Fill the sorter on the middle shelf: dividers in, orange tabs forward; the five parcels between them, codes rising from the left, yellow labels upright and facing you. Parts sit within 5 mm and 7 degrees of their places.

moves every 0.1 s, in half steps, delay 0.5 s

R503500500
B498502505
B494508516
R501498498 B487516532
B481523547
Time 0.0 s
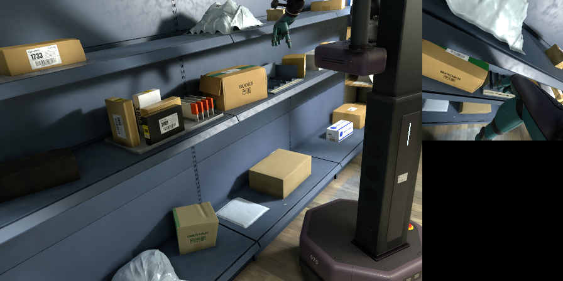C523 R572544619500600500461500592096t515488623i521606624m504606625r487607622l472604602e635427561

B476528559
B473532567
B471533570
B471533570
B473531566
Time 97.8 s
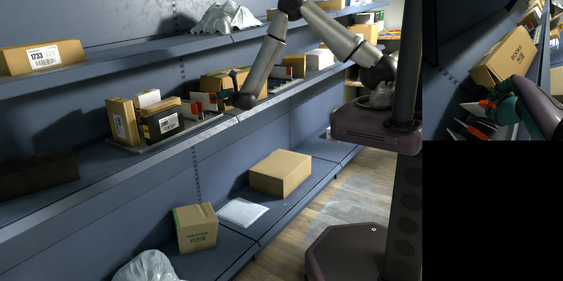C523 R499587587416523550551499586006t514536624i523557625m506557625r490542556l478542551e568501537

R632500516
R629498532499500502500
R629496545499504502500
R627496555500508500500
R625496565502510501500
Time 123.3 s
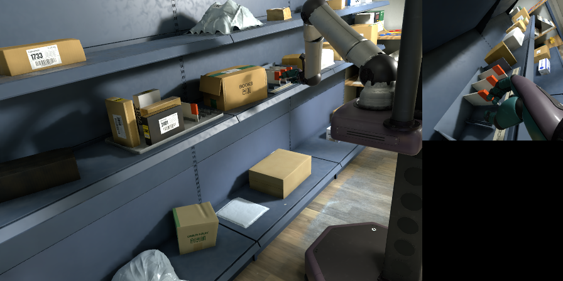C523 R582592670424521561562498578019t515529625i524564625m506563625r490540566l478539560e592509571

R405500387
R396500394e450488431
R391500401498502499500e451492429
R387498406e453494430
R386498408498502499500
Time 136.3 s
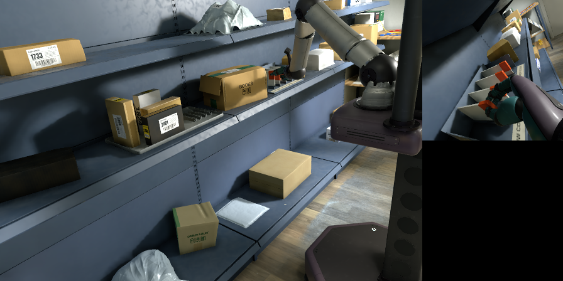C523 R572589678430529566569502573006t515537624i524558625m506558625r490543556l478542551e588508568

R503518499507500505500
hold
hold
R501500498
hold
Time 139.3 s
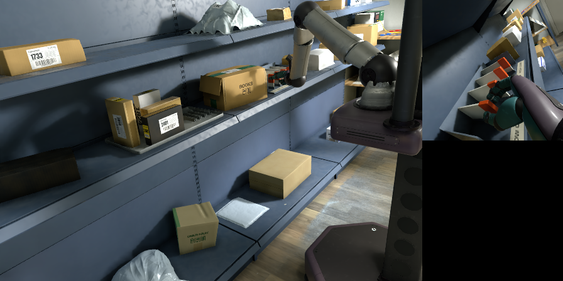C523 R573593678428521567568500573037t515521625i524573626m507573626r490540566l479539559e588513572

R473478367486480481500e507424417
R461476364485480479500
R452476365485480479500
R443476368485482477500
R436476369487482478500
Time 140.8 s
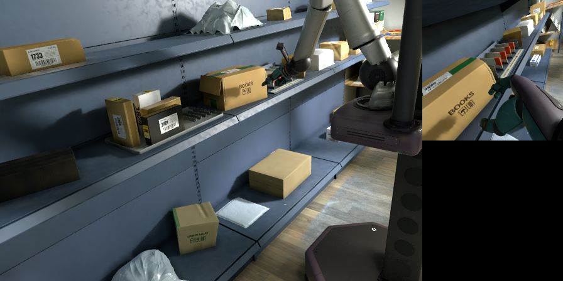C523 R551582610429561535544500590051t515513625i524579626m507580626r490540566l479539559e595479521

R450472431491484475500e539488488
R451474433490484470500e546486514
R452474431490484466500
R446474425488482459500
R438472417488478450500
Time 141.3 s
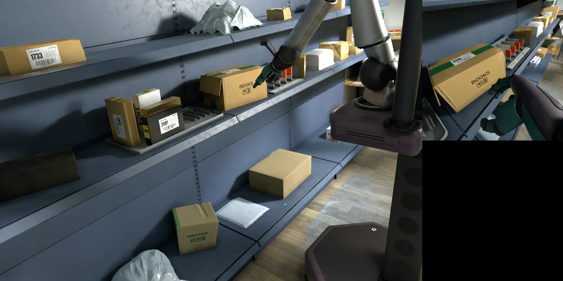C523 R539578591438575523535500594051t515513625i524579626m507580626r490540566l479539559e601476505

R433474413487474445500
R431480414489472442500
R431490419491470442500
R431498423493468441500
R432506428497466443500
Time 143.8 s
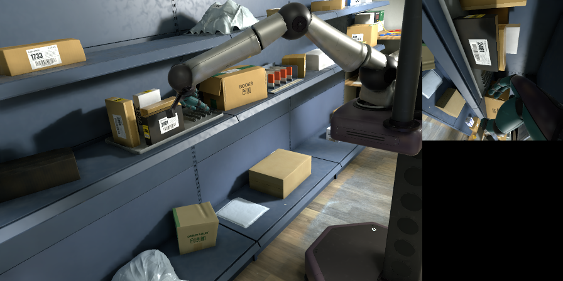C523 R479578525556561556429500571051t515513625i524579626m507580626r490540566l479539559e554515489

hold
hold
hold
R504498501
R505498504
hold
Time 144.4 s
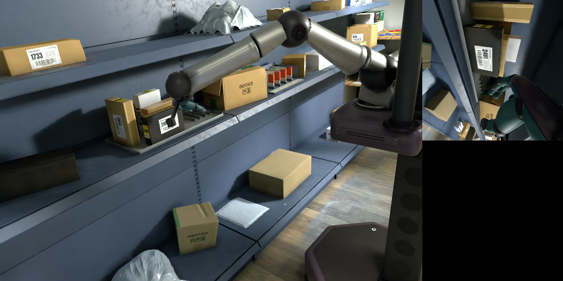C523 R478579523555557561426500567051t515513625i524579626m507580626r490540566l479539559e554517487

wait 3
R503498499 B501502500
B505511500
B510524500
B516537500
B520547500
B523554499
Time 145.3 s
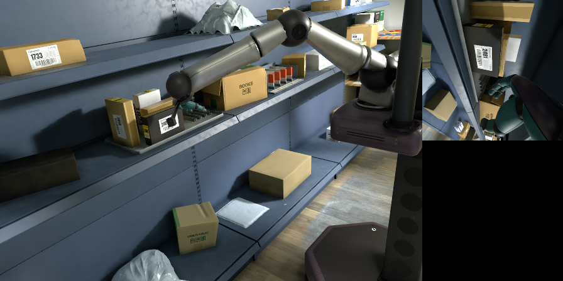C523 R478579524555557561426500567051t515513625i524579626m507580626r490540566l479539559e554516487

B524557499
B523555500
B521551500
B518543500
B514532500
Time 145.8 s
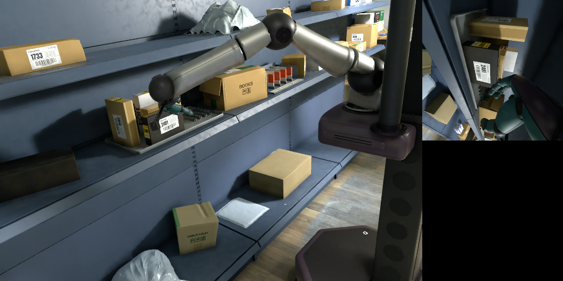C523 R461579516555557561426500567051t515513625i524579626m507580626r490540566l479539559e534517478

B509519500
hold
hold
hold
hold
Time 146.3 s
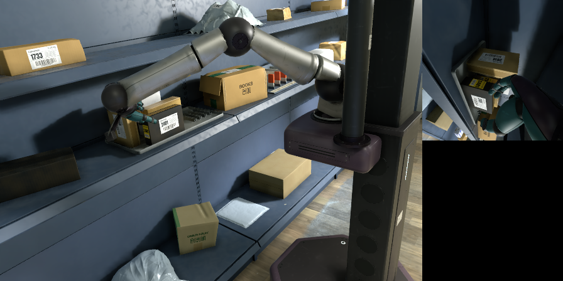C523 R434579504555557561426500567051t515513625i524579626m507580626r490540566l479539559e509516468

hold
hold
hold
R491496512
R481494521
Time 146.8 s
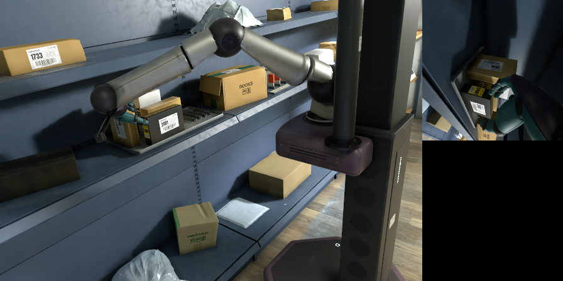C523 R431578504555557561426500567051t515513625i524579626m507580626r490540566l479539559e507516467

R480496522
hold
hold
hold
hold
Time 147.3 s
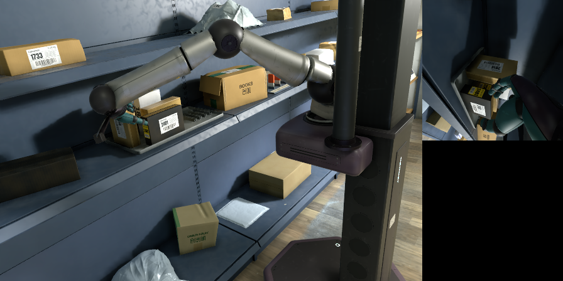C523 R429579505555557561426500567051t515513625i524579626m507580626r490540566l479539559e506518468

R504496501500492500500
R506492502501482498500
R507488503503468497500
R507486505506456496500
R508484507508448497500
R510484508508444497500e558426495
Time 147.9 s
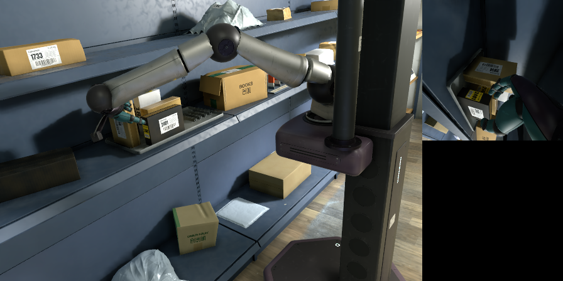C523 R428578506555557561426500567051t515513625i524579626m507580626r490540566l479539559e505519469

R509484510510442497500
R511484511510440497500
R511484511509440499500
R513484511509440499500
R511484511509440499500
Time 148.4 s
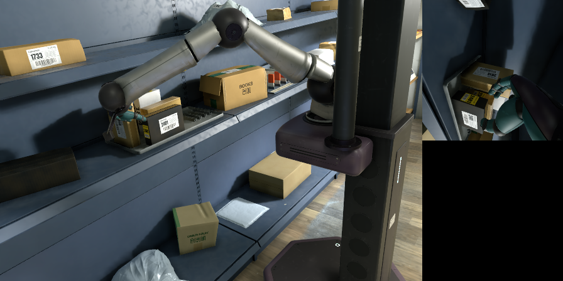C523 R428576508539554575411500546051t515513625i524579626m507580626r490540566l479539559e514506469

R511484511509442499500
R512486513508442501500
R512486513508442501500
R513486516508440501500
R513486516510440502500
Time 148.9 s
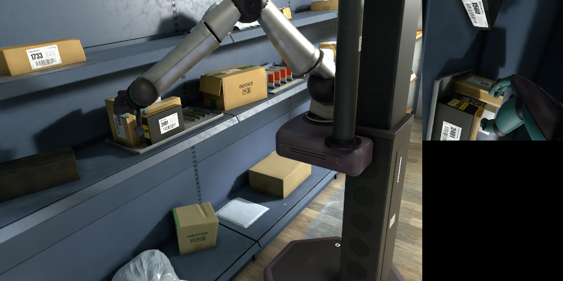C523 R428573511505548588400499507051t515513625i524579626m507580626r490540566l479539559e526493470

R513486516509440504500
R511488515509440504500
R509486516507442505500
R509486514507446505500
R506486511504456506500
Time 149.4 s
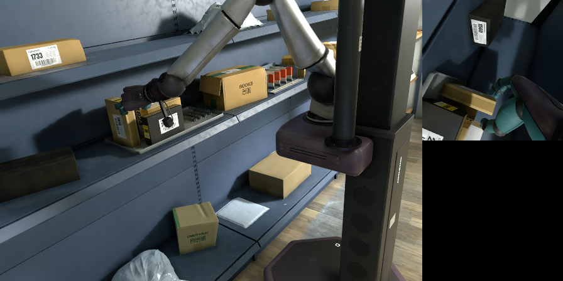C523 R428569514469542585406499466051t515513625i524579626m507580626r490540566l479539559e536485476

R505488509502466505500
R502490505501478503500
R503494503501488503500
hold
hold
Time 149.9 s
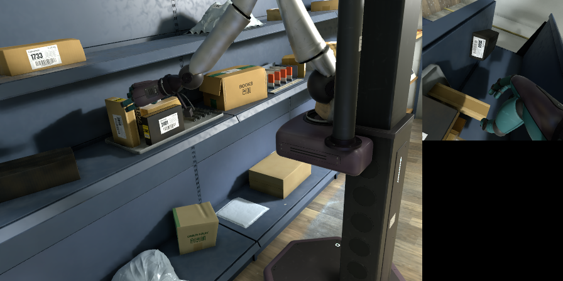C523 R428567516438536569426501433051t515513625i524579626m507580626r490540566l479539559e541481493

hold
hold
R496504511
R487510521
R477514530
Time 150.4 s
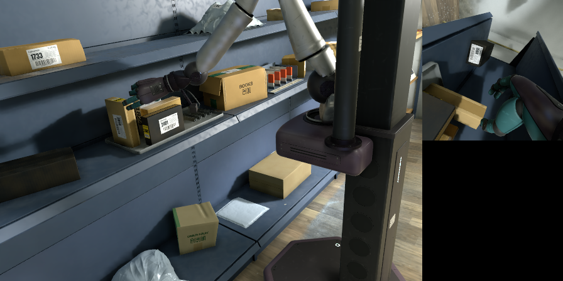C523 R428566517429534561435500424051t515513625i524579626m507580626r490540566l479539559e542481498

R472516534
R468516532
R466516532
R466514532
R467514530
R469514529
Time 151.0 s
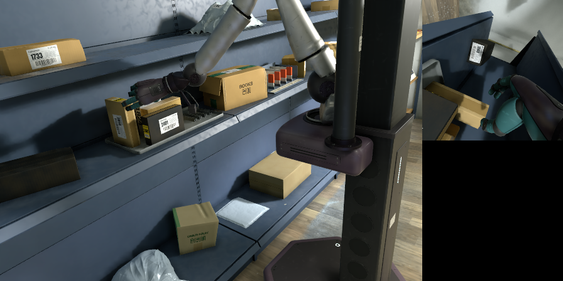C523 R426568520429534562435500424051t515513625i524579626m507580626r490540566l479539559e539483501

R473512526
R482510519
hold
hold
hold
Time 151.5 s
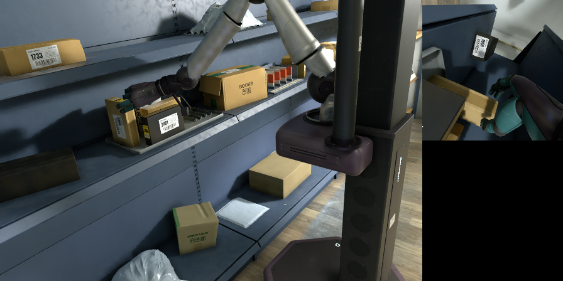C523 R418571526429534561435500424051t515513625i524579626m507580626r490540566l479539559e532488505

hold
Rt500506500i500494500m500494500
hold
Rt500506500i500494500m500494500
Rt500505500i500493500m500494500
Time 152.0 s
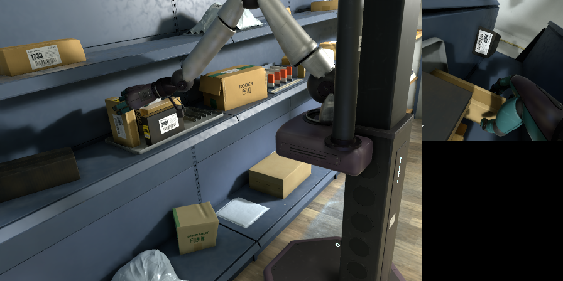C523 R415573529429534561435500424051t515513625i524579626m507580626r490540566l479539559e530490507

Rt499504500i500494500m500494500
Rt499500500i499498500m500494500
Rt500505499i499497499m500498499
Rt501511498i499495499m500497498r500500498l500501498
Rt501516496i499494498m500496497r500500497l501500497
Rt501514497m499494497
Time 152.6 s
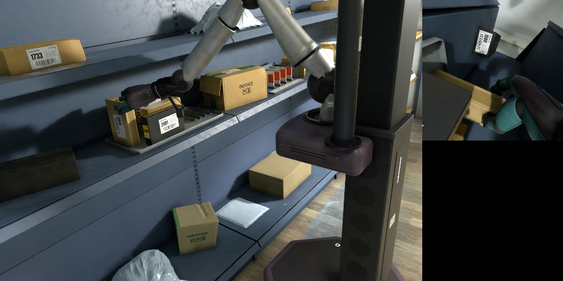C523 R415573529429534561435500424037t515519625i524571626m507572626r490540566l479539559e530490507

Rt501514497i499492498m499492498r500500497l501501497
Rr500500497l501500498
Rl500500498
Rm500493498r500500497l500500498
hold
R504496500r499500497l500501498
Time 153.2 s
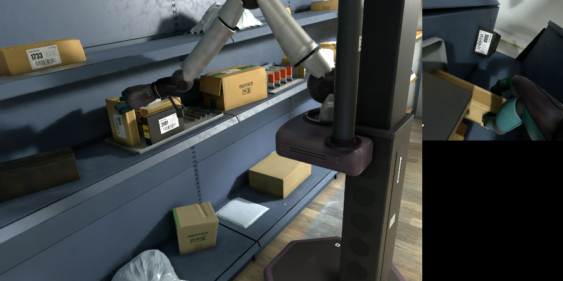C523 R415573530429534561435500424035t515521624i523571625m506571625r491540563l479539556e530490507

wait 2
Rt500514498r500501499l500501499
hold
R503496499
Rt500514497r500501499l500501499
R503496499
hold
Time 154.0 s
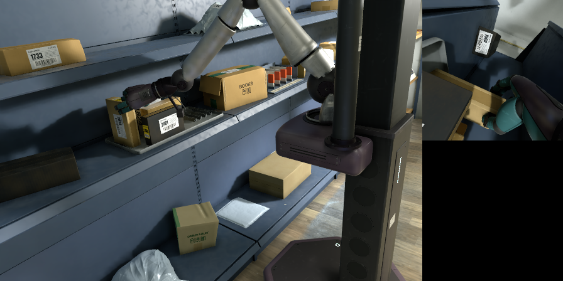C523 R415573529429534561435500424035t516521624i524571625m506571626r490540558l479540552e530490507

Rr500502499
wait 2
R518496488
R534494475
R550494461
R556496456
R557496454
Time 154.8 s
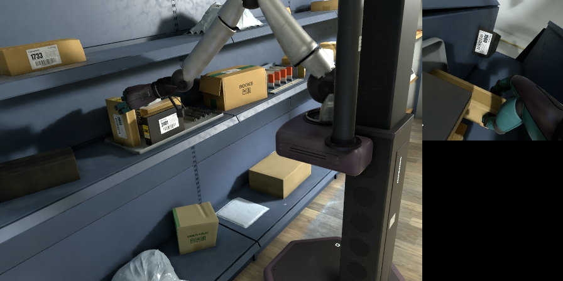C523 R415573529429534561435500424035t515521624i524571625m506571626r490543556l478542551e530490507

R557496454498500499500
R554492455493500495500
R554490457491500490500
R554490457486500486500
R554494455485500483500
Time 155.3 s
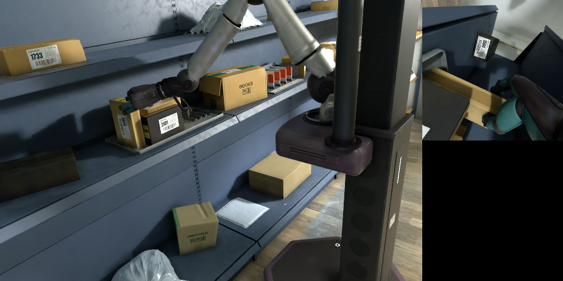C523 R422573523429534561435500424035t515521624i524571625m506571626r490543556l478542551e535486502

R550498460485500483500
R543500467489500485500
R530500479
R517500490496500494500
R509498495
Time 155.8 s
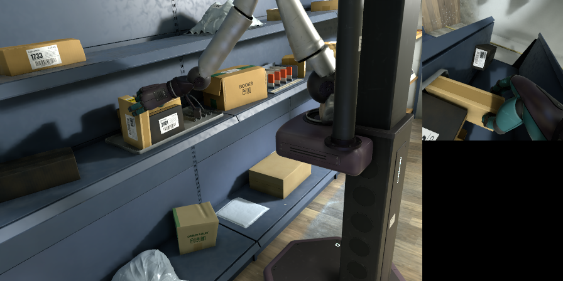C523 R433572514431541559435499424035t515520624i523571625m506571625r490543556l478542551e544480498

hold
hold
hold
Rt501524494i499488498m500489497r500500501l501499501
Rt502536487i498482495m499483494
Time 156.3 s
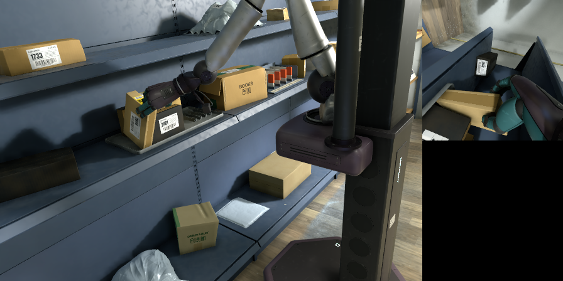C523 R439573509434550556435499424035t515520624i523571625m506570625r490543556l478542551e548478497

Rt503539485i498480494m499482493
Rt503539485i498480494m499482493r499500500
R504490500506500507500l500501499
R504482500512500513500
R505474498516500519500i498479494m499481493r500500499
R507470494517500522500
R513472488515500517500
R523476475
R537476461
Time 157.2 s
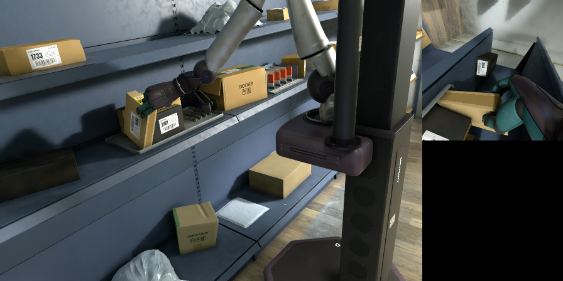C523 R439572509434549557435499424034t515522624i524570626m506570625r490543557l478542551e549478496

R547476446501502503500
R552480433498502499500
R553486426494504493500
R551492430489508489500
R553496441488512487500
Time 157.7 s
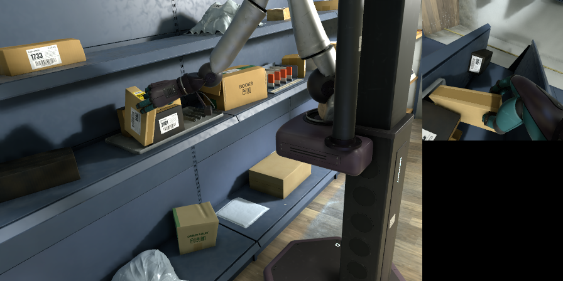C523 R441567507429536561435500424034t515522624i524570626m506571626r490543556l478542551e551477493

R557500458486516486500
R564502474486522486500
R574502497485530488500
R586504521485538488500
R597504553485550490500
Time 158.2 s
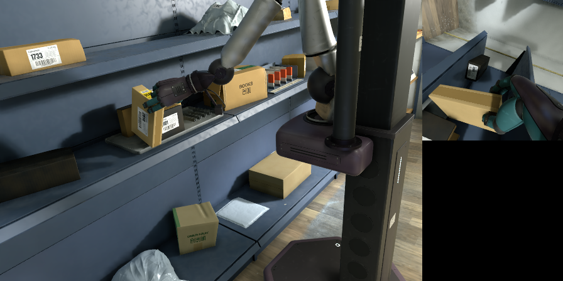C523 R450564493432540561433499426033t515522624i524570626m506571626r490543556l478542551e562474488

R603508582485558490500
R606514602485562490500
R603524616484564492500
R601536621481564493500
R596548622479562494500
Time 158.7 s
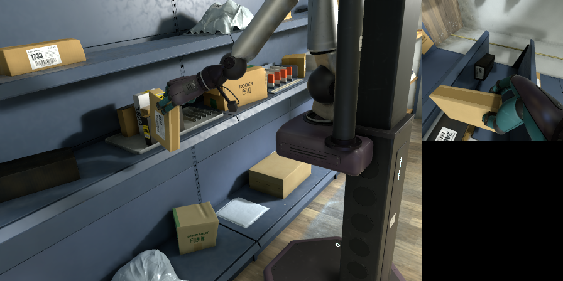C523 R465566491449553568420499440033t515522624i524570626m506571626r490543556l478542551e574472487

R592562620475560497500
R587574616475556499500
R584586613472554500500
R582592610471552503500
R582596608468550505500
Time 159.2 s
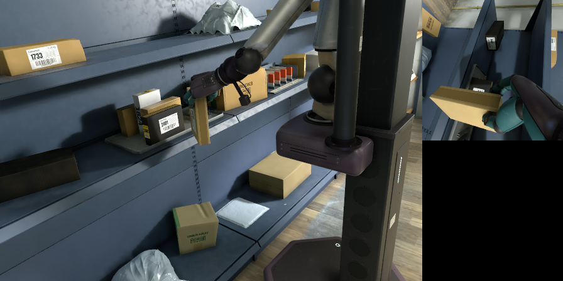C523 R486570512483564575402499478033t515522624i524570626m506571626r490543556l478542551e583472489

R584596604467546508500
R586590598466542510500
R589582591465540512500
R594572582464538514500
R598560578463536518500e476518587
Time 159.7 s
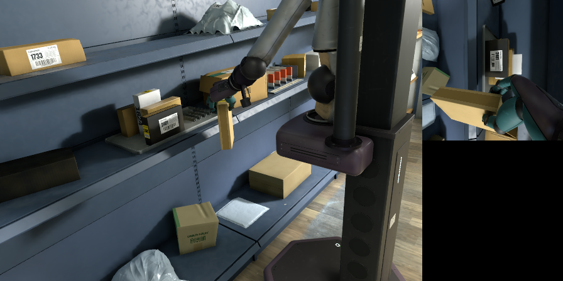C523 R504587535510578562401499516034t515522624i524570626m506571626r490543556l478542551e573472489

R602548573464534520500e499516590
R605534572463534522500e524514587
R608524570464536525500e544512584
R606510574464538527500e559512573
R608498575465540529500e572510558
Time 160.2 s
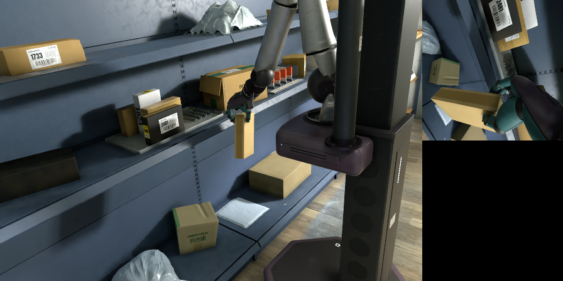C523 R522605553518591538410499544034t515522624i524570626m506571626r490543556l478542551e560475502

R608484579466542532500e576508547
R611470584467546534500e579508535
R609460588468550537500e569508527
R609452588470554538500
R607446589474556539500
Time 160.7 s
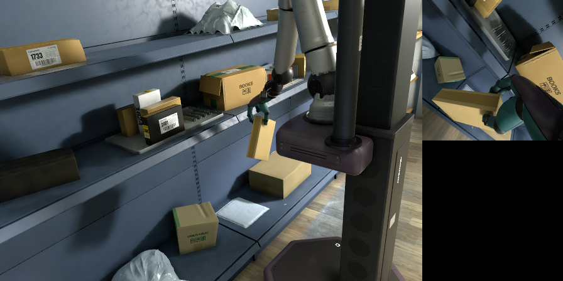C523 R542611567507599511424499565033t515522624i524570626m506570626r490543556l478542551e568478518

R605442589478556541500
R602440590484558541500
R600442589488558542500
R598440590492560542500
R596440589494560543500
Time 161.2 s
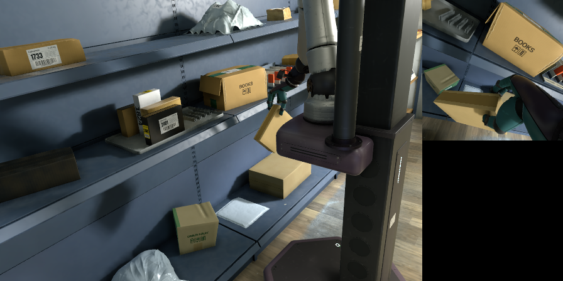C523 R562605584482598491450499587033t515522624i524570626m506570626r490543556l478542551e580479524

R596440589498560542500
R595440587503560542500
R590442587505560541500
R580444585509560542500e533512515
R567446587514560542500
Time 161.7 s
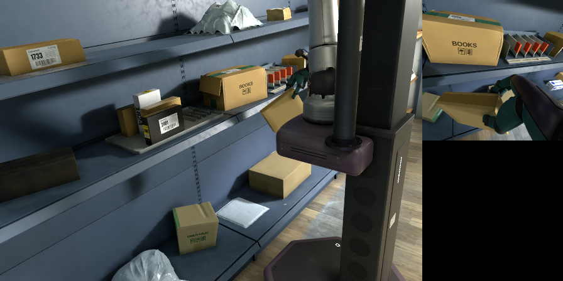C523 R581593602452587495488500599033t514522624i524570626m506570626r490543556l478542551e586482529

R549450588516558541500
R528456588519556538500
R505464579519550533500
R488474568519542529500
R480482550515532521500
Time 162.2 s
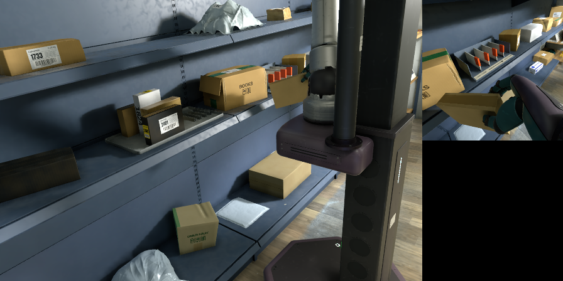C523 R598581621432570521530500596033t514522624i524570626m506570625r490543556l478542551e592485533

R478488534513522516500
R484492518t506538486i497479493
hold
hold
R498496499501502503500
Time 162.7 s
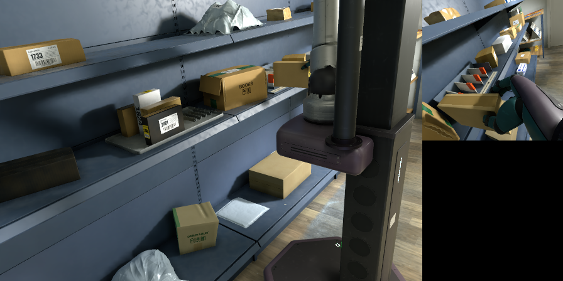C523 R602573639430549553561500580033t513521624i524570626m505570625r490543556l478542551e592487537

R499496497
hold
hold
B499495500
B498486500
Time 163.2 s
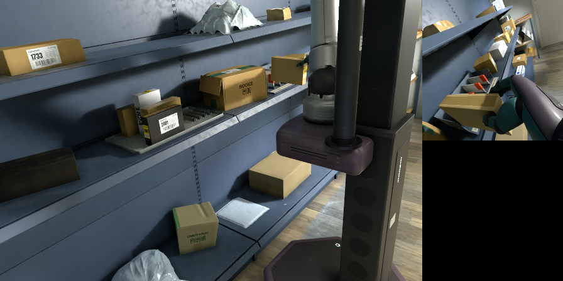C523 R600572643432543560566500575033t514521624i524570626m505570625r490543556l478542551e591487538

Rt507539485m500482493 B497473500
B496461500
B494450500
B493443500
B492438500
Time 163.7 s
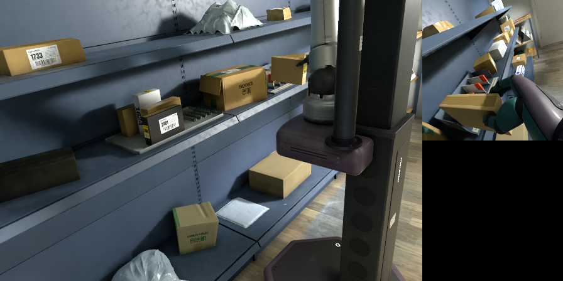C523 R601572643433543560567500574033t514521624i524570626m505570625r490543556l478542551e592487539

B492436500
B493437500
B493441500
B494447500
Rt505539485m500483494 B495455500
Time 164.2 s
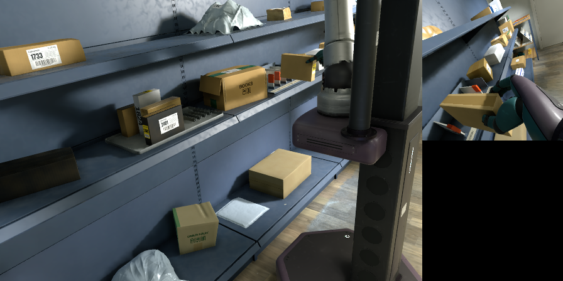C523 R620572659433543560567500574033t515521624i524570626m505570625r490543556l478542551e613487556

B496465500
B497477501
B499490501
hold
hold
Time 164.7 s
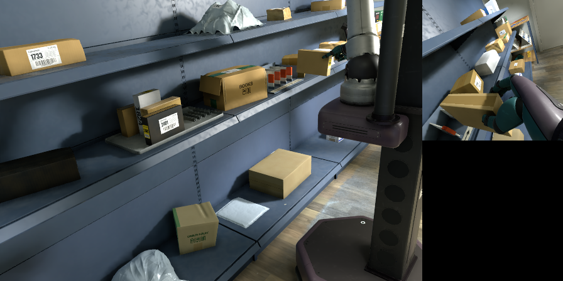C523 R645572680433543560567501574033t515521624i524570626m505569625r490543556l478542551e636487576

R490506504501500498500 B500499500
R478516511500502496500
R462526519500502494500
R451528521499502491500
R451526521501502492500
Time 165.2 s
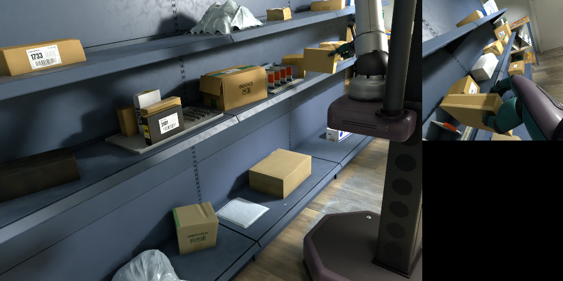C523 R650572684433543560567500575033t515521624i524570626m506570625r490543556l478542551e641487579

R461522517500502494500
R477514510500502496500
R488504504
hold
hold
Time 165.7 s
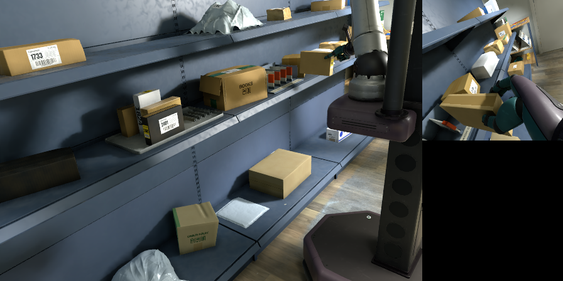C523 R645576688435546560567498574033t515521624i524570626m506570625r490543556l478542551e637489583

hold
Rt504539485i497478492m500484495
hold
R498498495
R497498492
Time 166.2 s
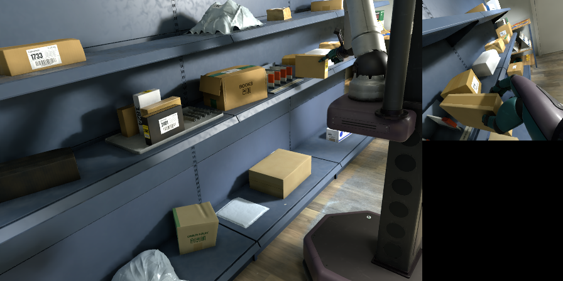C523 R640579690437548561568496573033t515521624i524570626m506570625r490543556l478542551e635490585

hold
R500496496
hold
hold
R499496504501502503500
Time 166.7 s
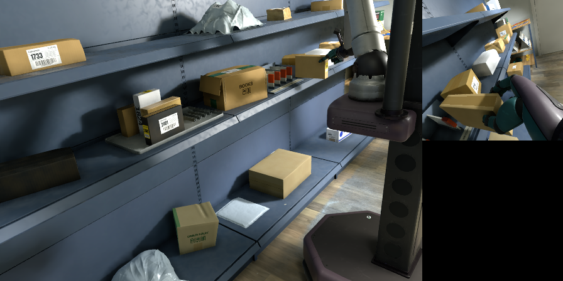C523 R640579690437548561568496573033t514521624i523570626m506570625r490543556l478542551e635490585

R496496509499502504500
R489498517499502504500
R484498519
R473498524
R465500529
R452504539
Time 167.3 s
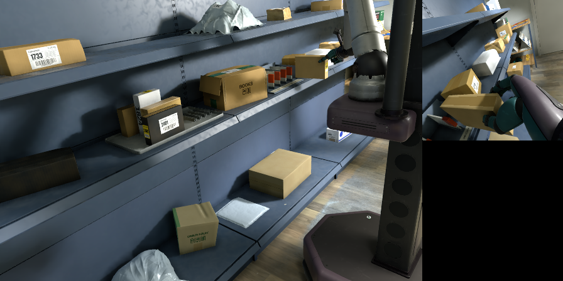C523 R640579691437548561568497573033t514521624i523570626m506570625r490543556l478542551e634490585

R445508547
R436512554501500503500
R433512555
R430512556503502503500
R432510557t507539485e451538532
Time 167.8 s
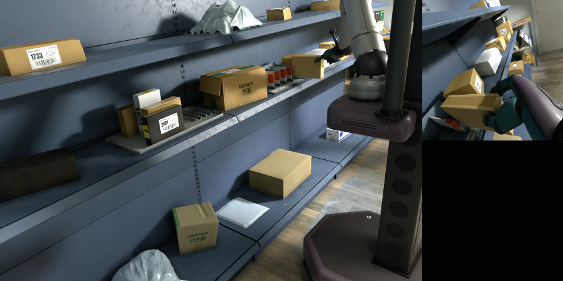C523 R634579696437548561569498573033t514521624i523570626m506570625r490543556l478542551e632492587

R433508555e451538530
R438506553502500501500e457538526
R449506542
R462506530
R479504515
